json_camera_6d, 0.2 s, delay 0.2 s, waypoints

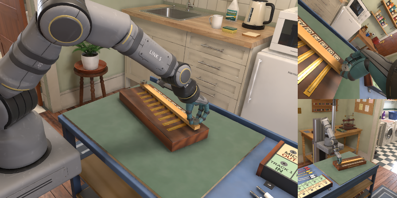R 147 67 807, -4 87 49, 86 -22 46, 17, tips 11 25 104, 20 55 105, 4 54 105. Base. Camera 540, 5 -87 -49
{"arm": {"position": [0.147, 0.067, 0.807], "rotation": [-0.506, -0.444, 0.740, 0.862, -0.219, 0.458], "gripper": 0.017, "thumb": [0.011, 0.025, 0.104], "index": [0.020, 0.055, 0.105], "middle": [0.004, 0.054, 0.105]}, "base": [0.000, 0.000, 0.000]}

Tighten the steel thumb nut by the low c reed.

{"arm": {"position": [0.147, 0.069, 0.808], "rotation": [-0.122, -0.494, 0.861, 0.991, -0.017, 0.131], "gripper": 0.003, "thumb": [0.015, 0.052, 0.093], "index": [0.018, 0.041, 0.100], "middle": [0.005, 0.043, 0.100]}, "base": [0.000, 0.000, 0.000]}
